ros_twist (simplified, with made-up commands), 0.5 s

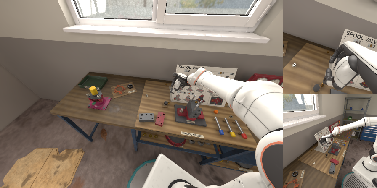R 586 321 175, -5 31 -95, 95 32 6, 12, tips 25 42 154, 25 90 157, 9 62 106, -14 57 94, -30 55 84. Base. Camera 6 203 687, 56 40 -73, 58 -82 0

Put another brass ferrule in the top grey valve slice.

twist: {linear: {x: 0.003, y: 0.091, z: -0.037}, angular: {x: 0.00, y: -0.03, z: -0.33}}
gripper: {position: 0.012}
thumb: {thumb_x: 0.000, thumb_y: 0.000, thumb_z: 0.000}
index: {index_x: 0.000, index_y: 0.000, index_z: 0.000}
middle: {middle_x: 0.000, middle_y: 0.000, middle_z: 0.000}
ring: {ring_x: 0.000, ring_y: 0.000, ring_z: 0.000}
little: {little_x: 0.000, little_y: 0.000, little_z: 0.000}
cmd_vel: {linear: {x: 0.000, y: 0.000}, angular: {z: 0.000}}
